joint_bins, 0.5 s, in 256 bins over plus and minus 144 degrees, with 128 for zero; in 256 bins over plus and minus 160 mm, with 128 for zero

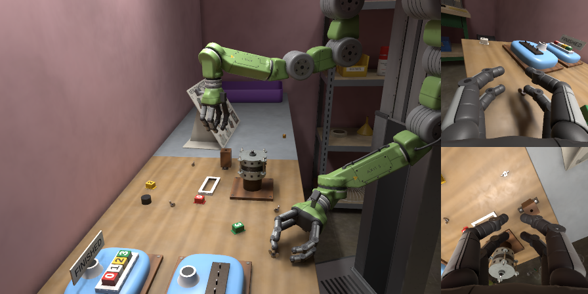R joints 5 -7 72 40 131 133 -91, 530 -237 175, 0 0 -100, -80 -60 0, 19, tips 19 -17 146, 18 18 146, -18 18 147, -18 -18 147. L joints -9 -26 20 69 68 51 24, 483 303 38, 80 56 -24, 60 -77 21, 34, tips 18 25 147, 18 -25 147, -18 -25 146, -18 25 146. Torso joints 802. Base. Camera 768 906 563, -20 -91 -37, -97 23 -4

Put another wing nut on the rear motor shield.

128 128 128 128 128 128 128 39 128 128 128 128 128 128 128 128 128 128 128 128 129 124 131 132 131 126 124 69 128 128 128 128 128 128 128 128 128 128 128 128 128 128 128 128
